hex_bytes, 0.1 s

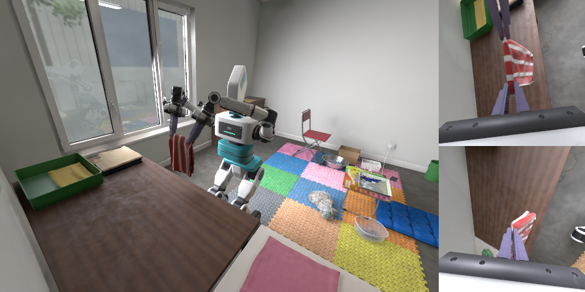R -260 386 994, -6 86 -50, 55 45 71, 5. L -140 386 901, -47 86 -19, 54 45 71, 15. Base. Camera 1478, 1 41 91, 100 -3 0

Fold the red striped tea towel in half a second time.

7EF7D27C18127FD7F7F6180F7D57C2814804803EC1800800800
